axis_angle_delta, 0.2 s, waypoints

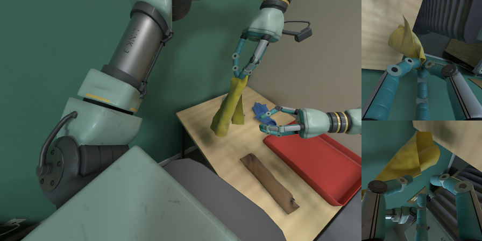R 484 -12 245, -27 84 -47, -76 -48 -44, 36, tips 0 -26 146, 22 13 147, -22 13 147. L 476 127 395, -42 -2 -91, -76 -54 36, 1, tips 0 7 148, 8 -5 148, -7 -3 148. Base. Camera 86 49 591, 49 41 -77, 64 -77 0

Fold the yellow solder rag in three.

right position: -0.2 0.6 -0.1; rotation: 0.00 -0.21 -0.98 1.0; gripper: 3.6; thumb: 0.0 0.0 0.0; index: 0.0 0.0 0.0; middle: 0.0 0.0 0.0
left position: 0.1 0.0 0.0; rotation: 0.02 0.06 1.00 0.9; gripper: 0.2; thumb: 0.0 -1.3 -0.7; index: -1.7 1.0 -1.0; middle: 1.5 0.8 -1.0
base: 0.0 0.0 0.0
